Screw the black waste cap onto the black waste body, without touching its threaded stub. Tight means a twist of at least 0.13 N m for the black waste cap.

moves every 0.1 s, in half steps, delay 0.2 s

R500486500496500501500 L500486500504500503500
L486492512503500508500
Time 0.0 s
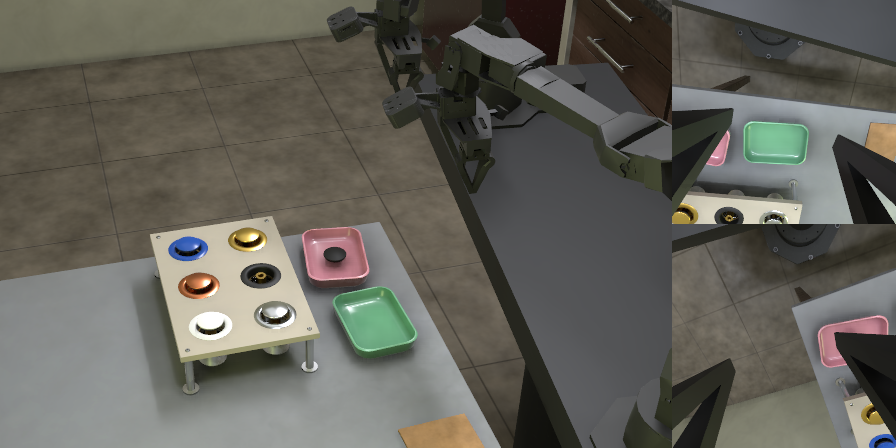C536 R527722649501600501516501401066 L549722586501600499515499401066

L465502534502498518500
L438516558500496528500
L417530578497496538500
L406540586496496542500
L402548586496496544500
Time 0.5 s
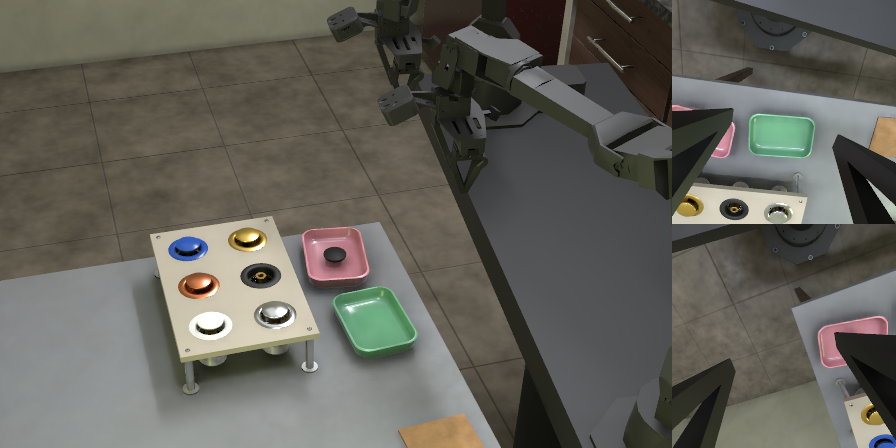C536 R527722649501600501516501401066 L544724589495600498517499401066

L404552582496494546500
L405558578496494546500
L409562577496494546500
L414568573496496546500
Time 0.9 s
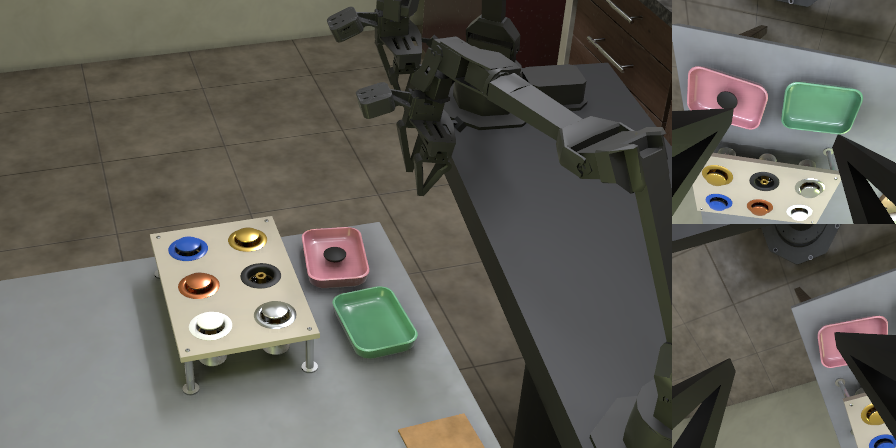C536 R527722649501600501516501401066 L530734602474596493520498402066

L419574566496496546500
L424580556496496546500
L436586544494496544500
L450588530493498537500
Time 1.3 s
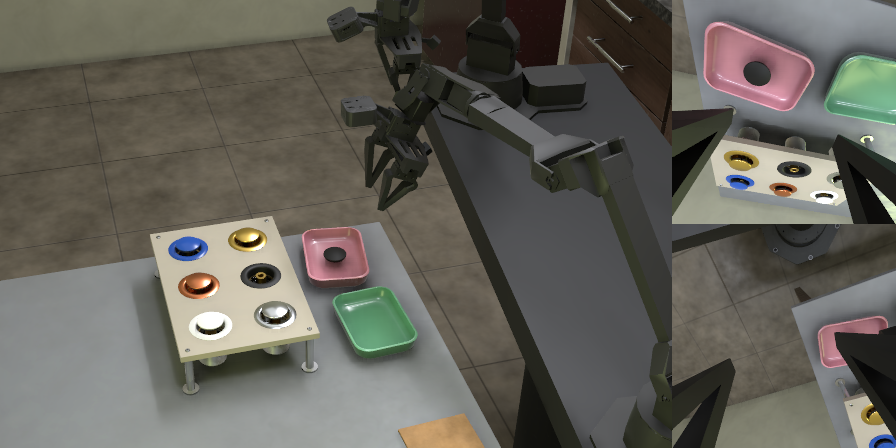C536 R527722649501600501516501401066 L516748613453587487525499403066

L463574517494500529500
L474552511497502524500
L483526506498502518500
hold
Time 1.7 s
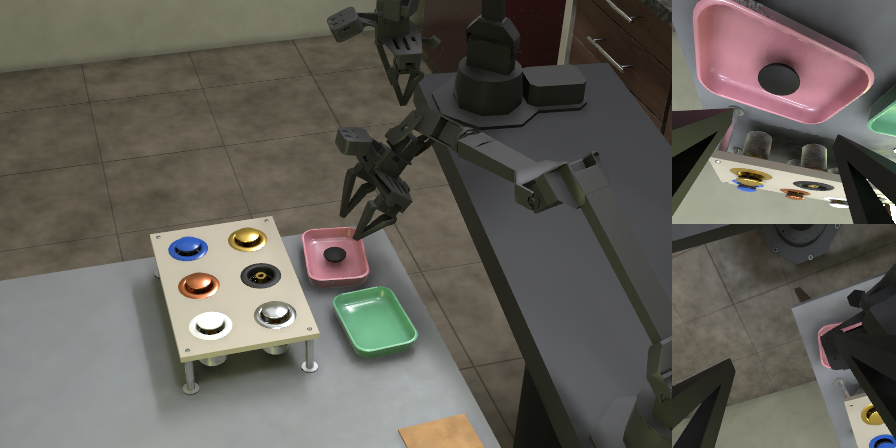C536 R527722649501600501516501401066 L507765617437575481528499404066

L495496505
hold
L497488506502500502488
L493486507505500505500
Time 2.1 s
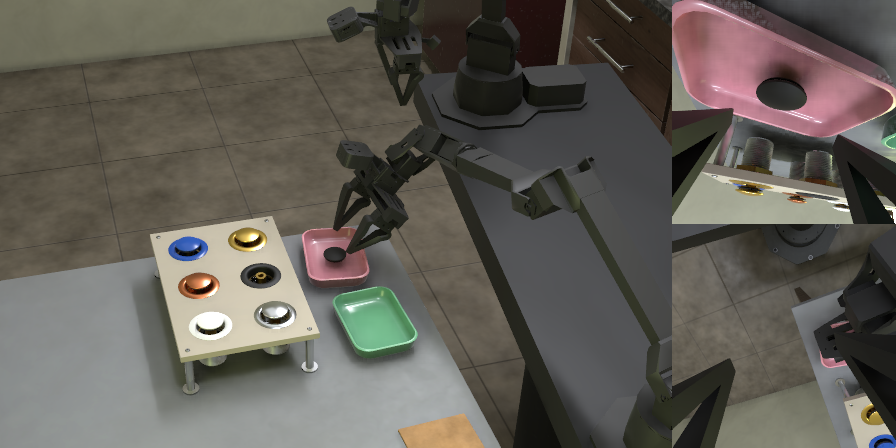C536 R527722649501600501516501401066 L506770618432571480527499404066

L483488510507500505500
L476496513511502508500
L472508512
L473512508509500507500
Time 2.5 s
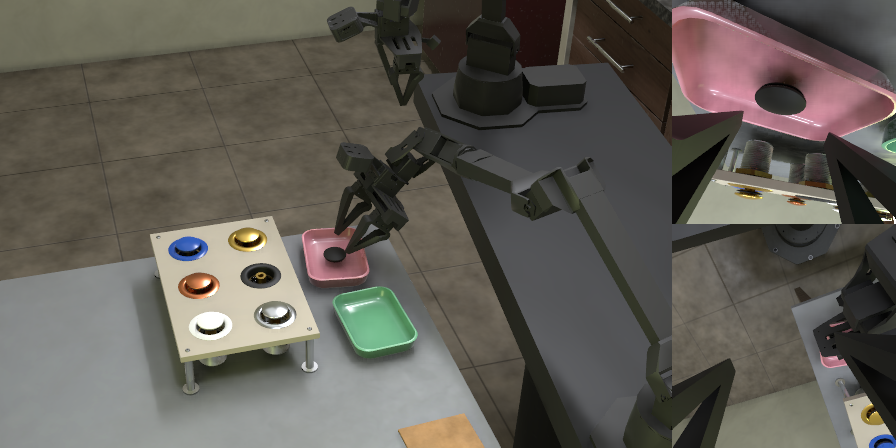C536 R527722649501600501516501401066 L506771618432571480527499404054

L477508507
L483498506
hold
hold
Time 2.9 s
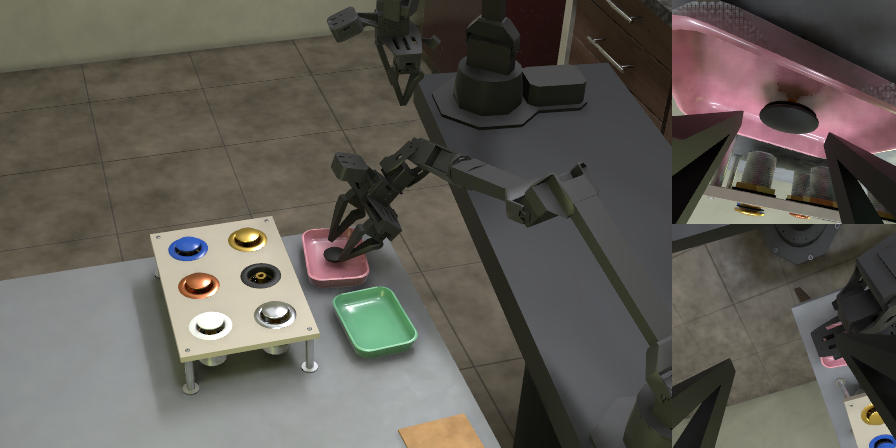C536 R527722649501600501516501401066 L503776618431570482527502404054

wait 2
L494484503501500504500
L496488499498500502500
L498488498
hold
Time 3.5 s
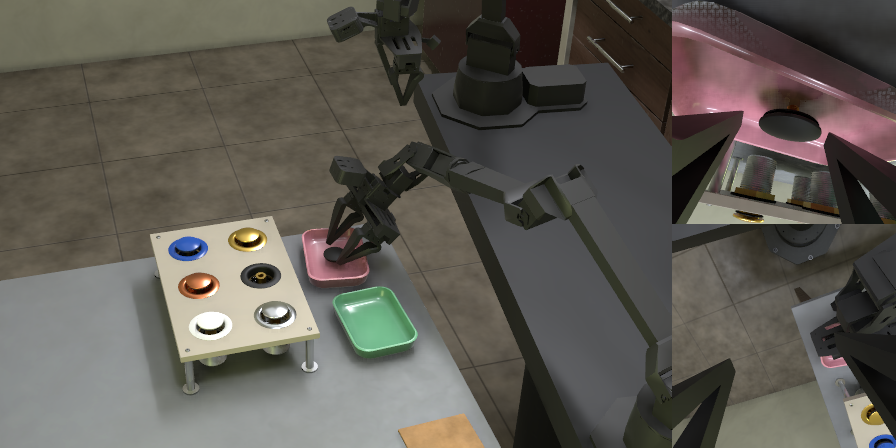C536 R527722649501600501516501401066 L502777618431570482527502404054

hold
L496482503502500502476
hold
hold
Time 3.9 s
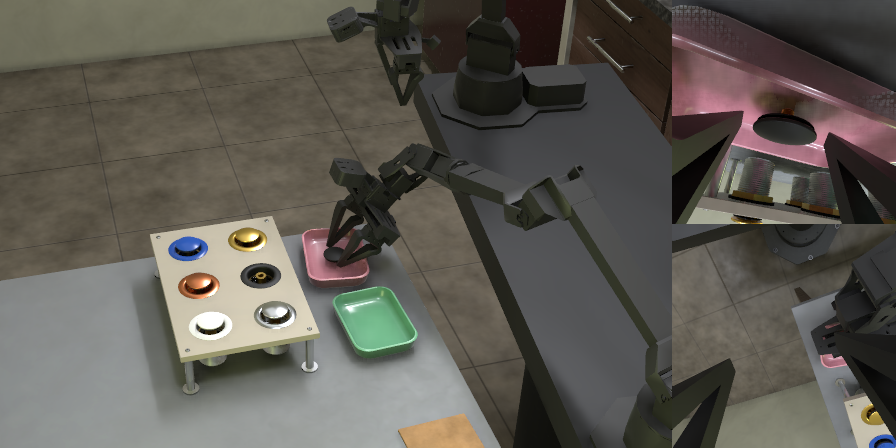C536 R527722649501600501516501401066 L502778618431570481527500404054

hold
L496474503
L493434505507498505500
L490390503511494506490
L477352491513492506500
L461322477513490508500
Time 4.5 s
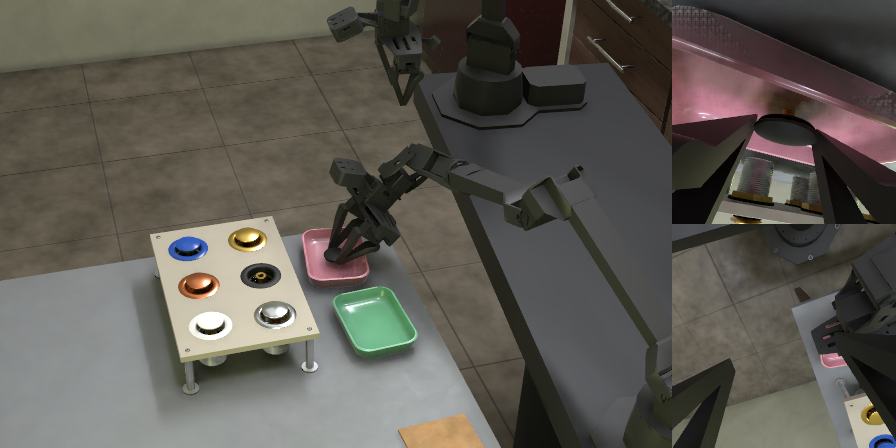C536 R527722649501600501516501401066 L503778617432570480527499404037

L444324454513488510500
L430344436511486510500
L418364422511488510500
L408384417511490508500
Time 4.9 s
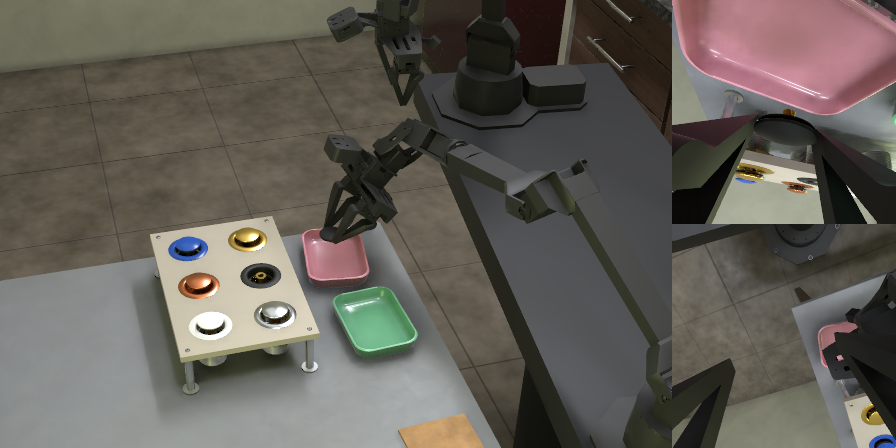C536 R527722649501600501516501401066 L500764614433571479530500405037

L405420411507490507500
L403454410505490505500
L412474418503490504500
L424490431503492504500
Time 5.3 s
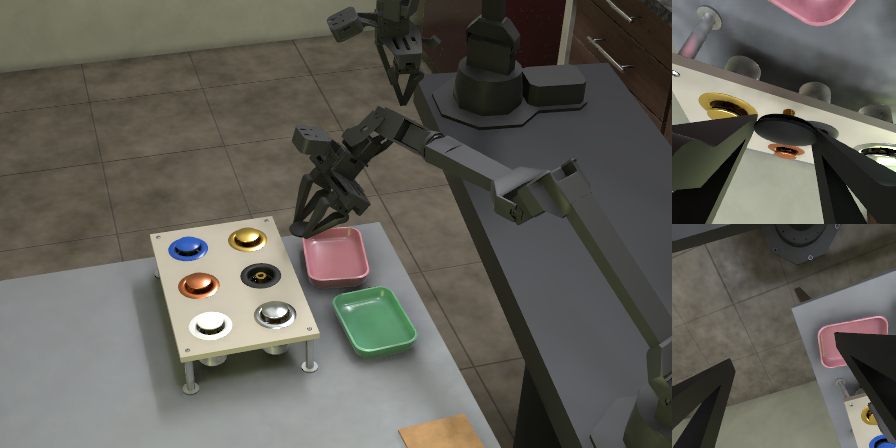C536 R527722649501600501516501401066 L487754601434571475536500407037

L446510450501494504500
L466514469501498504500
L482504485
L491498495499500504500
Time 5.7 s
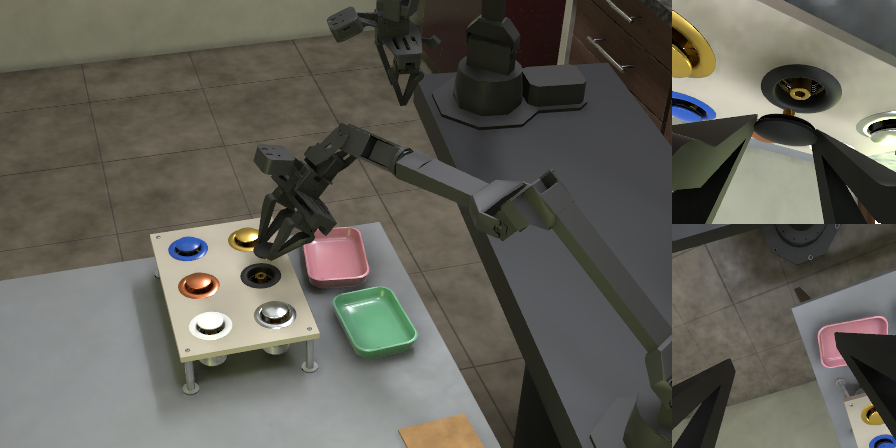C536 R527722649501600501516501401066 L475755588436571471541500409037

hold
hold
L496482501501500504500
L497484504
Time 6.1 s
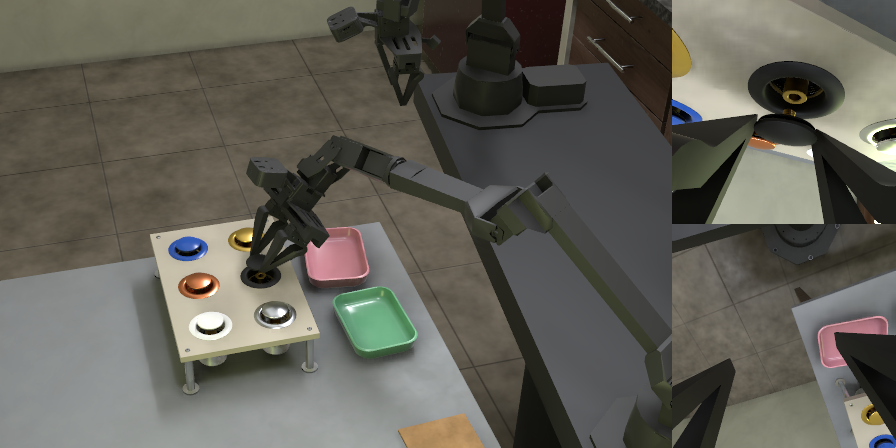C536 R527722649501600501516501401066 L473758586436570470541499409037

L497488504502500502500
L497494504
L499496504500502500500
L497494504
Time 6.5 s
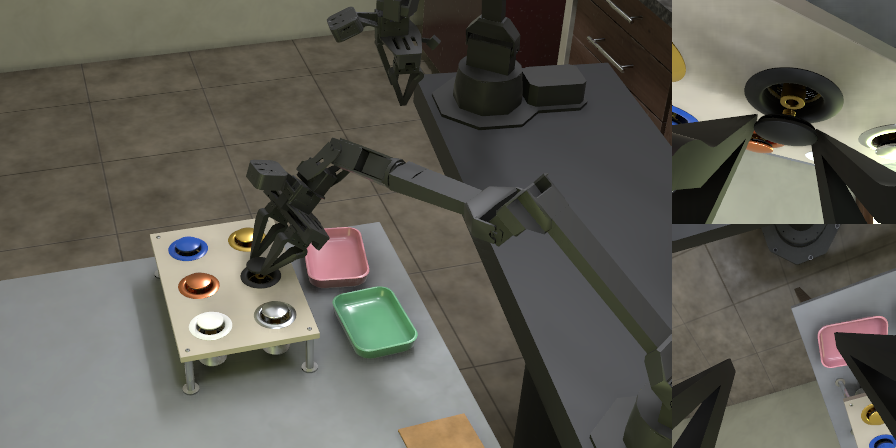C536 R527722649501600501516501401066 L473759585436571470542499409037

hold
hold
L495466507506512503500
L495448509508526501500
L495446509511544493500
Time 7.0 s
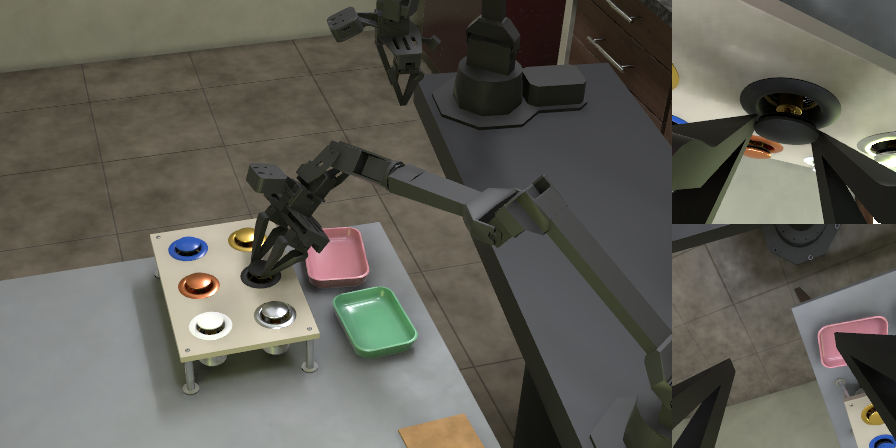C536 R527722649501600501516501401066 L473760585437571469542498409037

L495446509512560487500
L493442509511570481500
L491442509509576475500
L493462507505576466500
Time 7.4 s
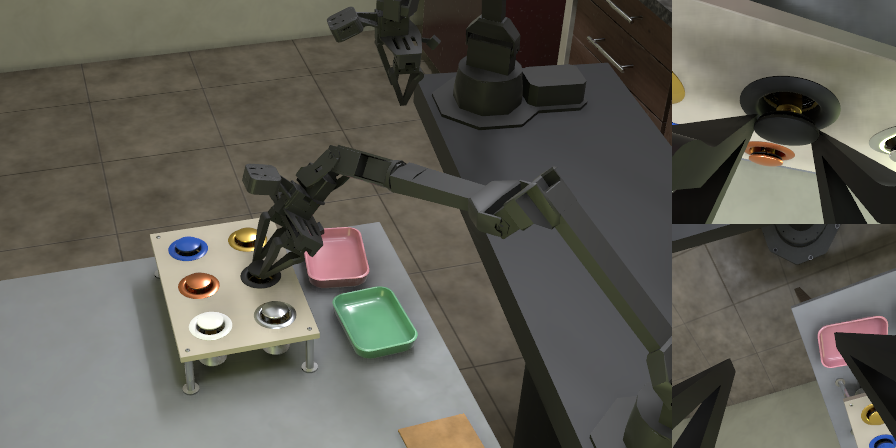C536 R527722649501600501516501401066 L473760586437576483523497403037

L497480506499574462500
L497486504496574467500
L497486504495574477500
L497484506498578488500
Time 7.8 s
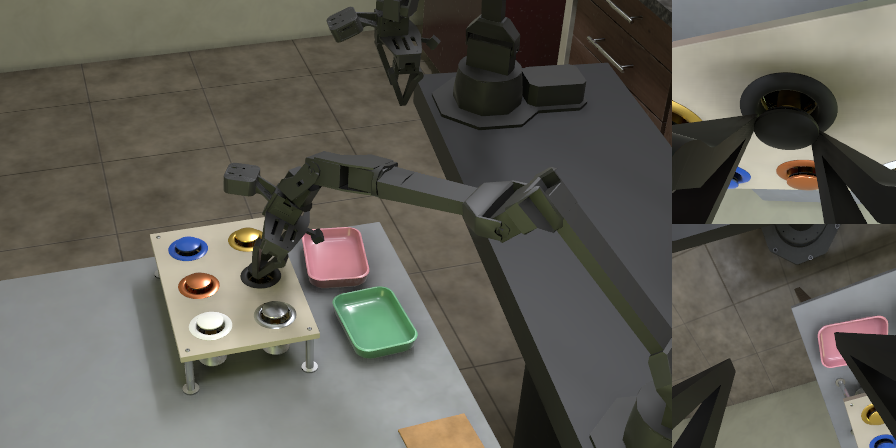C536 R527722649501600501516501401066 L473761586453588506477494403037

L499484506501578496500
L499482506506578501500
L501484504510576503500
L504488503516576504500
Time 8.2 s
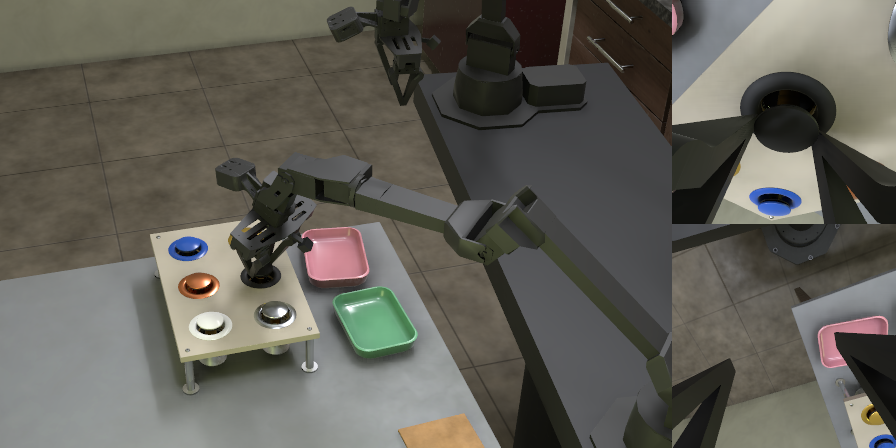C536 R527722649501600501516501401066 L473762586469593519434494425037

L506492503524574505500
L506488503533572507500
L503484504541564508500
L503482504546552506500
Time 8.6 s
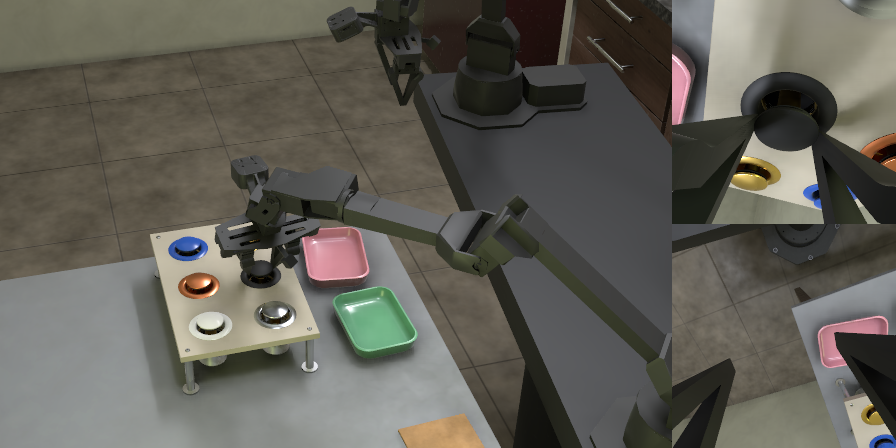C536 R527722649501600501516501401066 L474762586480591536407495463037

L501482506544538502500
L501482506532522500500
hold
hold
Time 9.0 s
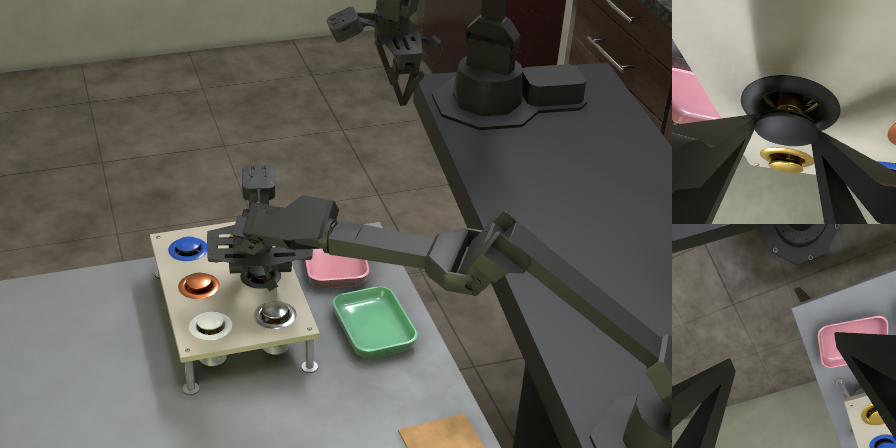C536 R527722649501600501516501401066 L475763586493580560400496494037

L499480504506502503510
L499480504504502503509
hold
L498482502
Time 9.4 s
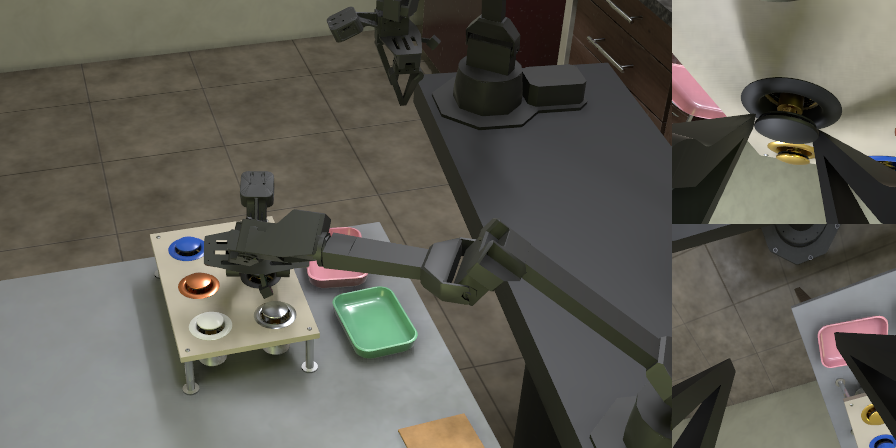C536 R527722649501600501516501401066 L475763586497576565400497498047

L496476501500496502512
L492452503485482506500
L488426502468460510500
L487404508458428509500
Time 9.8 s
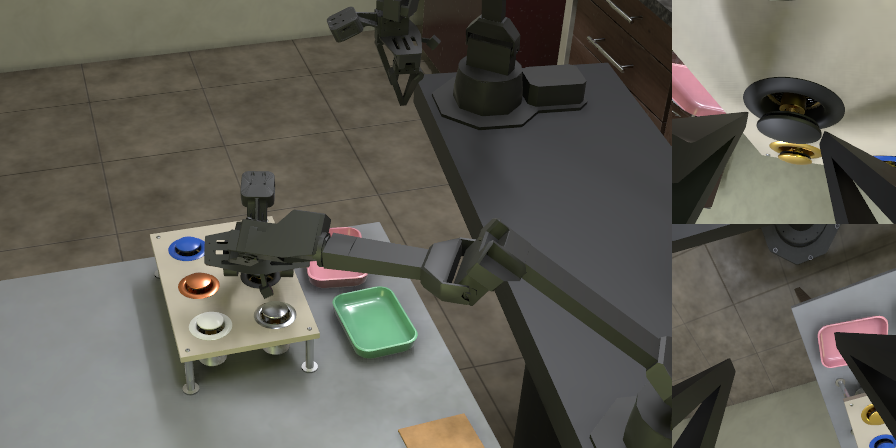C536 R527722649501600501516501401066 L475763586497576565400498499058

L488392511459400505500
L490406511472378500500
L491430505488366500500
L490454499499360504500
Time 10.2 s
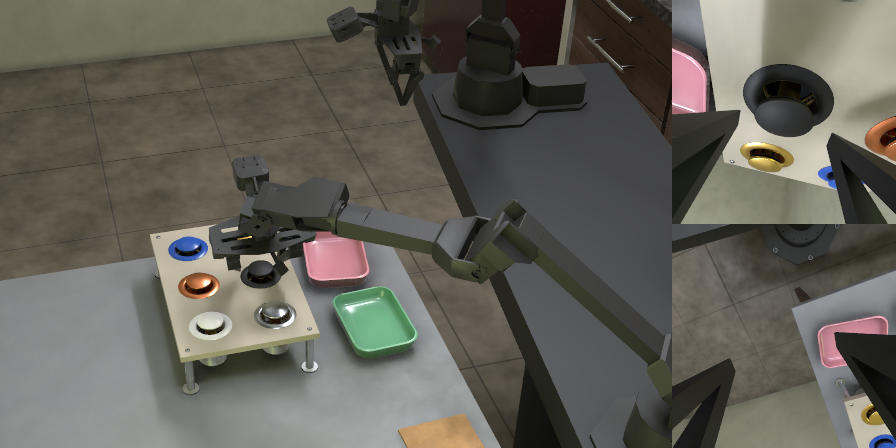C536 R527722649501600501516501401066 L474759586481588543407498462058

L491474493505360511500
L493476493509362523500
L496476497509368538497
L500486502501388551497
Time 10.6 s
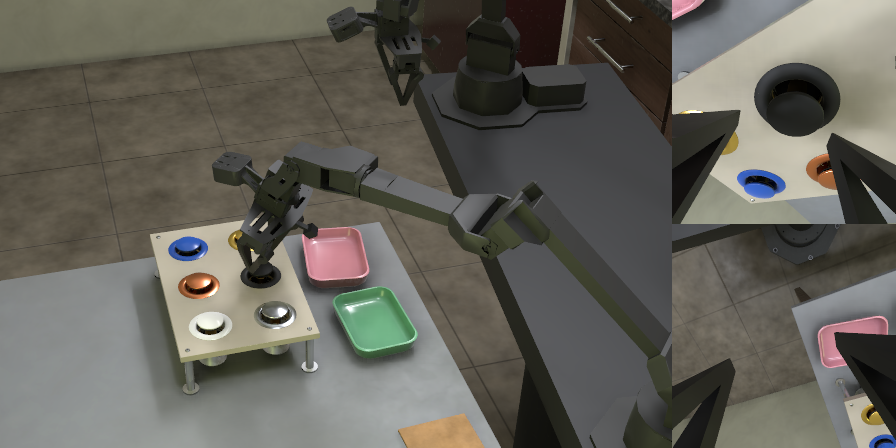C536 R527722649501600501516501401066 L474758586463592513465499406058

L503498504488414557495
L504504503481446548500
L500500502483470536500
L494490497489486523500
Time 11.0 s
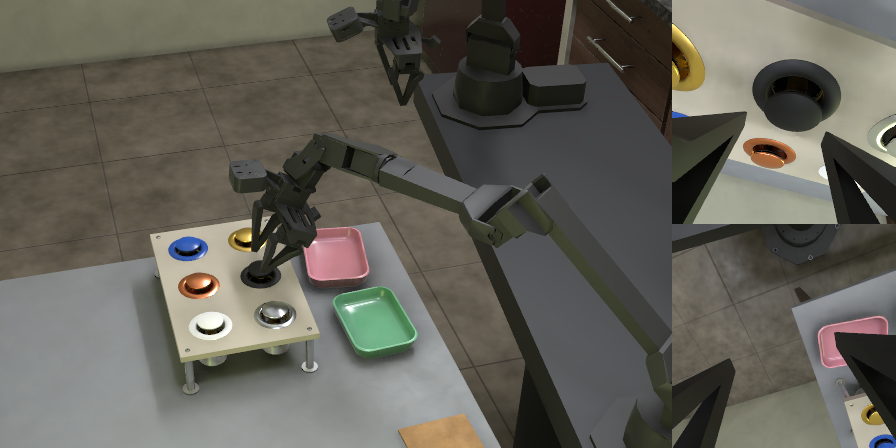C536 R527722649501600501516501401066 L473757586445581482535503406050

hold
hold
hold
L496480499501500504480
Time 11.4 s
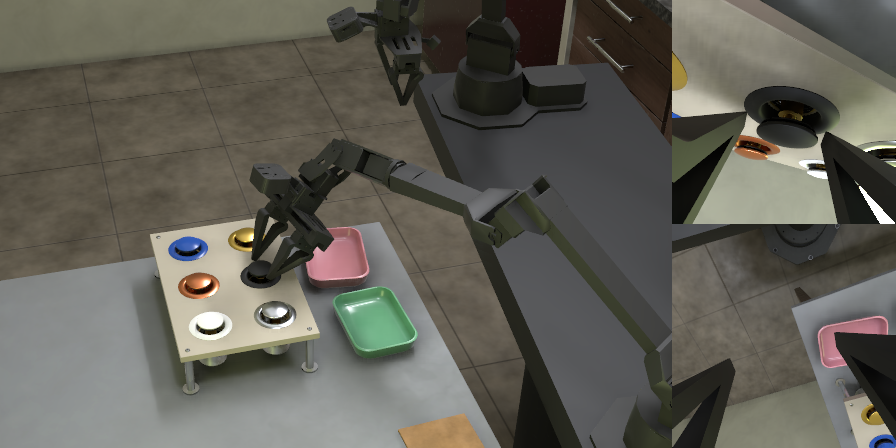C536 R527722649501600501516501401066 L474760586437571468547502412050

hold
L496480501501500504500
hold
L496476501504502501500
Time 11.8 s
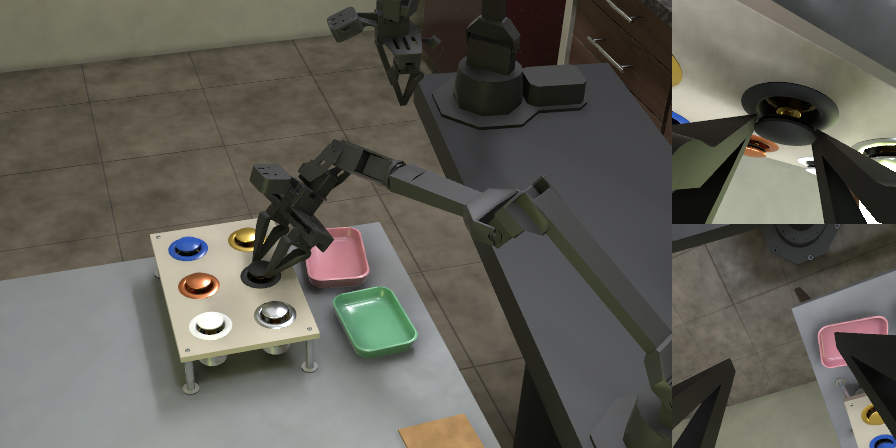C536 R527722649501600501516501401066 L474760586437570467547501412037

L490462501512518485490
L486448500523540467500
L484446500521574452500
L486446500515602452500
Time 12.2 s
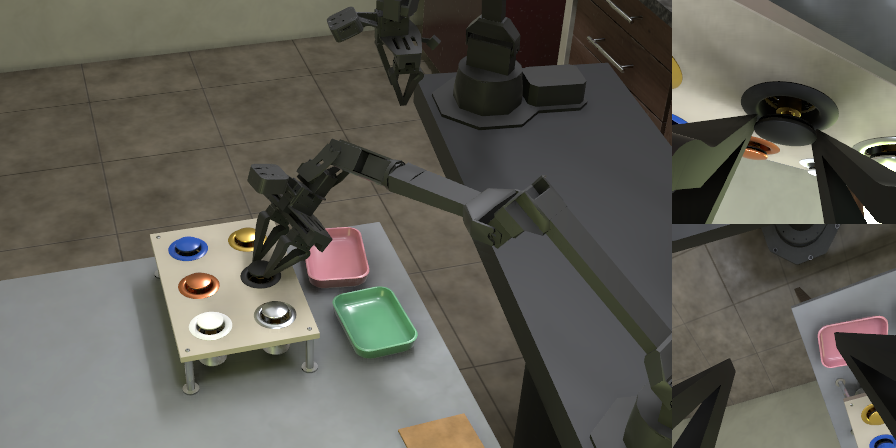C536 R527722649501600501516501401066 L474760586439574471543500410037

L486446502505622464500
L488448502501634480500
L492468501501636490500
L496486499504638499500
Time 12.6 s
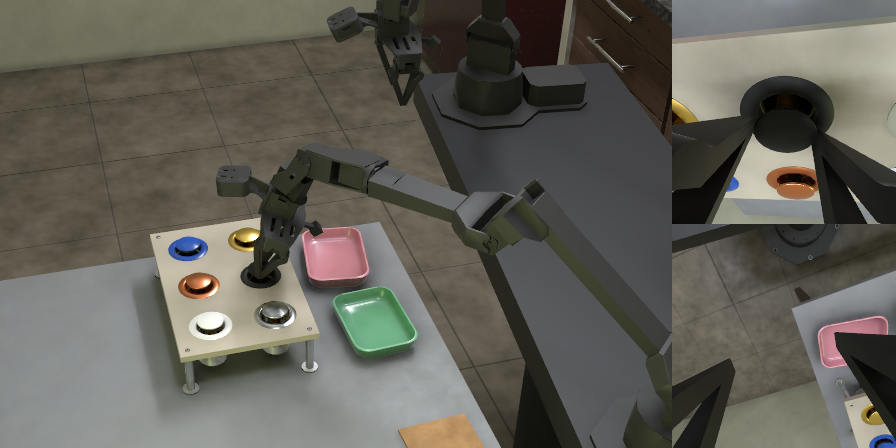C536 R527722649501600501516501401066 L474761585460592502481494402037

L498492500515636506500
L498492500529632512500
L500492500545610514500
L500492500553582511508
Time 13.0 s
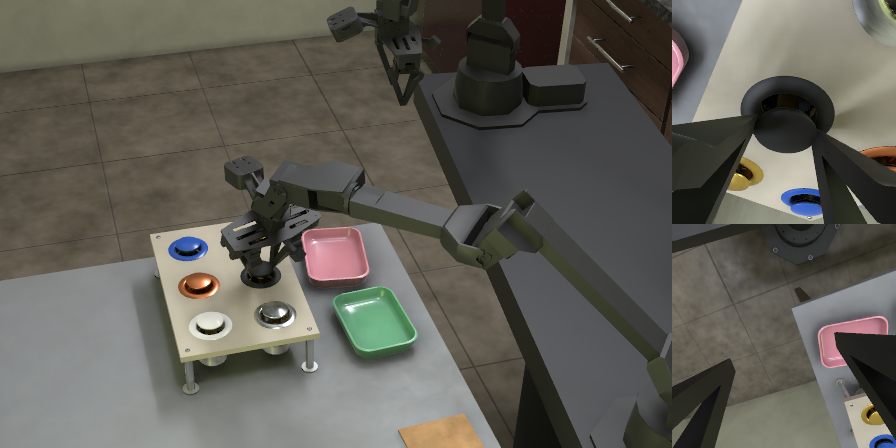C536 R527722649501600501516501401066 L474762585477592530414495450037

L498490500542548506500
L496482499524518501521
L492456503497488504500
L487422510479464509500
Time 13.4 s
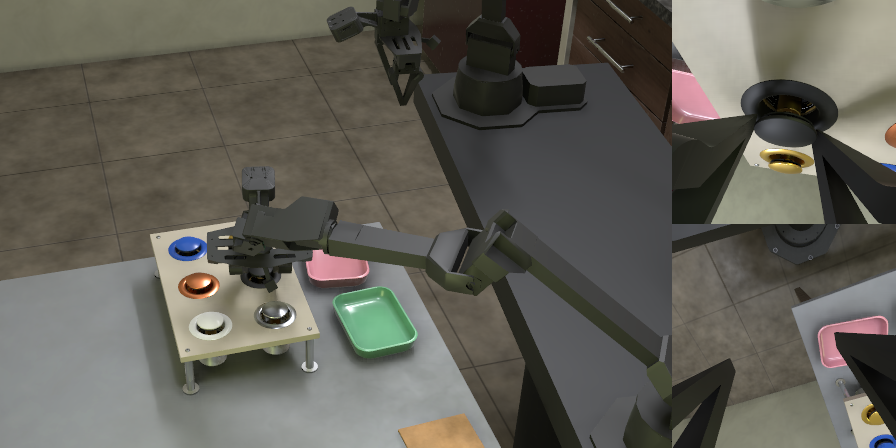C536 R527722649501600501516501401066 L475763585493581558400497493052

L486404516469428508500
L484394516467398506500
L486402512479376503500
L491428507492366501500
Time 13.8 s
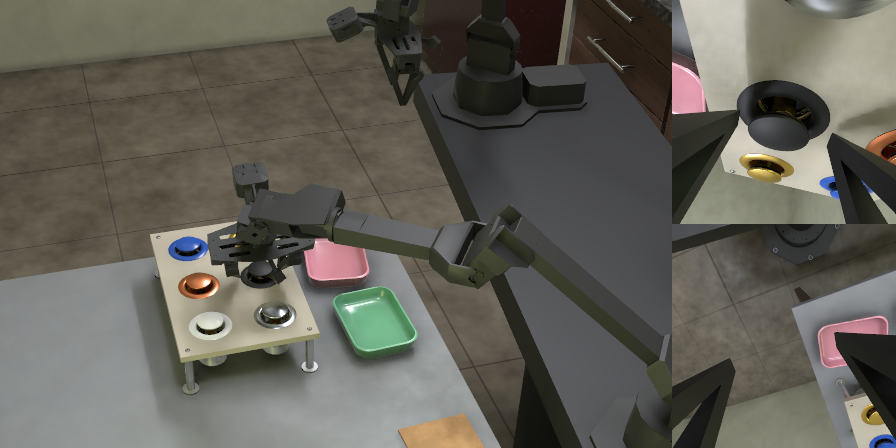C536 R527722649501600501516501401066 L474761585483588544406499466058

L488452498503360506500
L491472493506358513500
L493472493510362528500
L496474497506370543497
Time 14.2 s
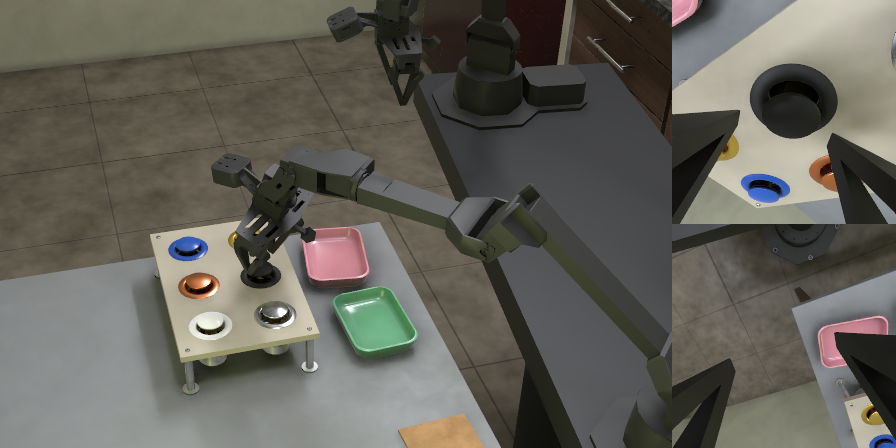C536 R527722649501600501516501401066 L473759586465593514460499409058

L499480504499396554500
L501490506488422559494
L501498504482454546500
L500500500483474534500
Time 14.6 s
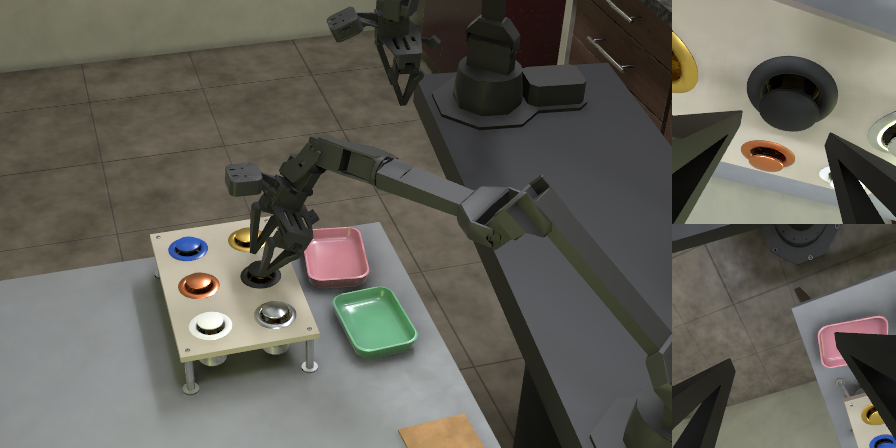C536 R527722649501600501516501401066 L473758585446583484533503406050

hold
L493484495494494511500
hold
hold
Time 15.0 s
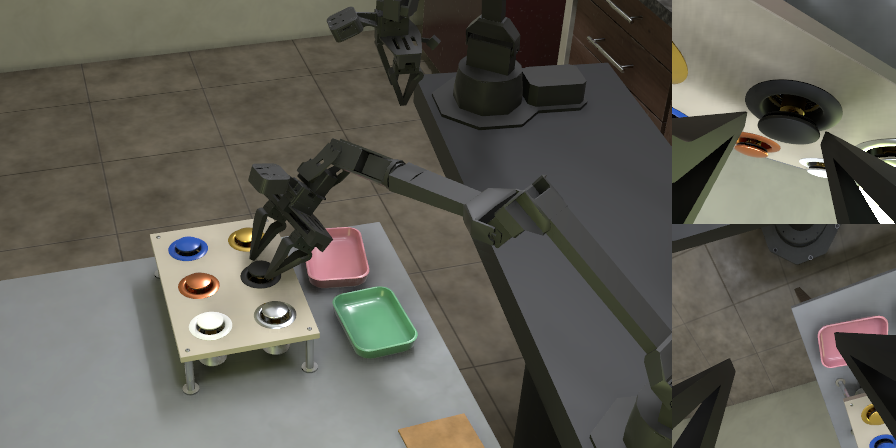C536 R527722649501600501516501401066 L474760586437571469547503412050

L496478501501500504480
hold
hold
hold
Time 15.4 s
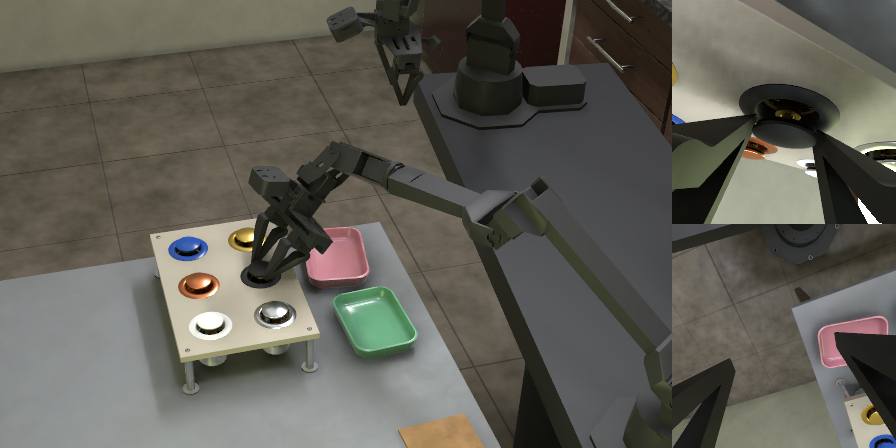C536 R527722649501600501516501401066 L474761585437570467547502412037

L494474499504502503500
L492460501512516487490
L490446501520536470500
L488444500520570454500
L488444500515598452500
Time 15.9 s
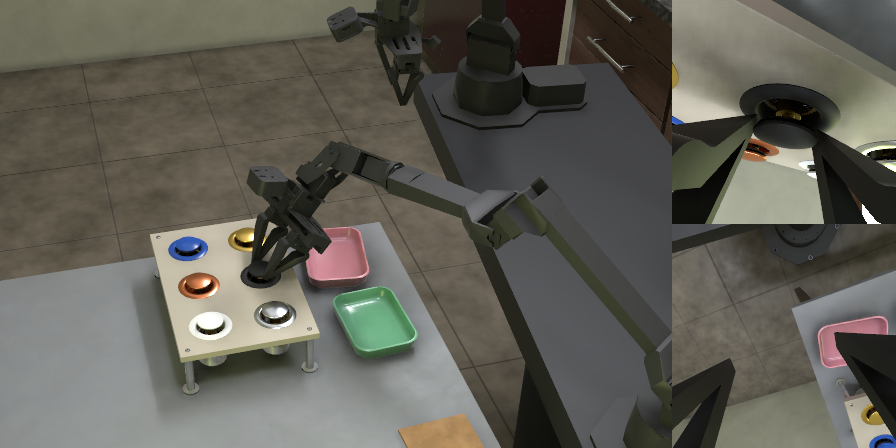C536 R527722649501600501516501401066 L474761585439574471544501410037

L490444503505620460500
L490446503501630476500
L494464501500634488500
L500484498501634494500
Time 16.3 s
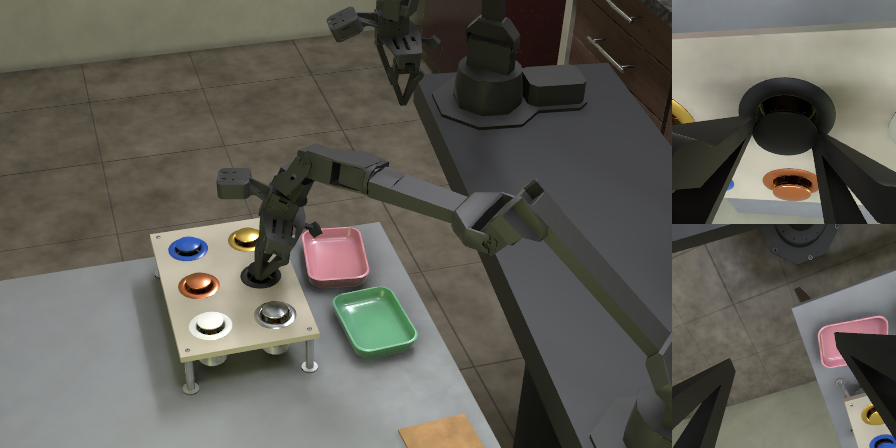C536 R527722649501600501516501401066 L474762585459591501485495401037

L500488498510634503500
L502488498521630509500
L502488500535610511500
L502488500541584510508
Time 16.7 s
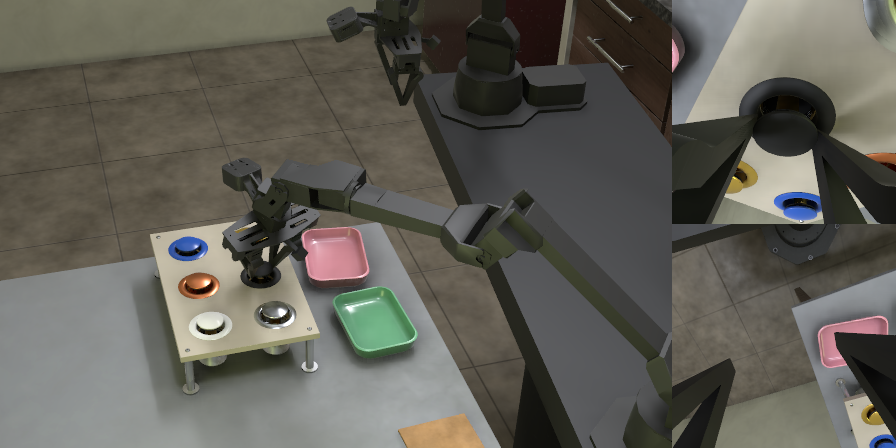C536 R527722649501600501516501401066 L474763585475593528417494444037

L500486498534550505500
L498480500520520503521
L492452501499490504500
L487420508487462510500
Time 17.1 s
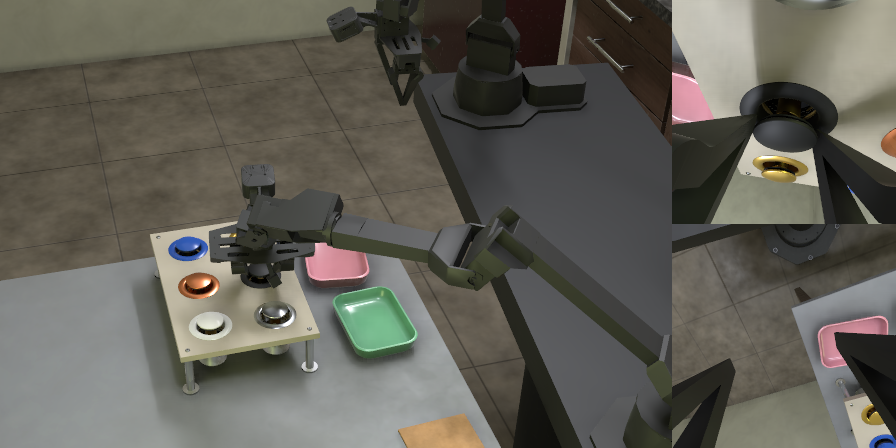C536 R527722649501600501516501401066 L475764585490585552401496488052

L486406514479428507500
L486398514479396505500
L490410513488376502500
L493432507498366502500
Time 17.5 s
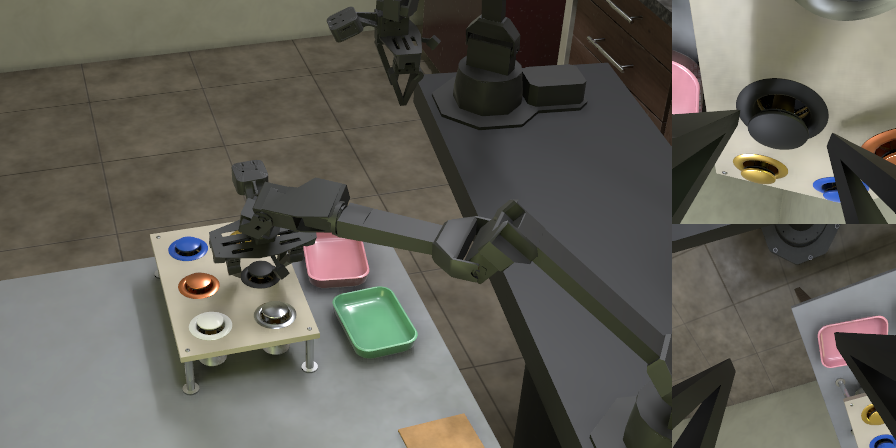C536 R527722649501600501516501401066 L473761585481590540408498461058

L494458501505364507500
L493478495508364513500
L495478495508368527500
L496478499506374543497
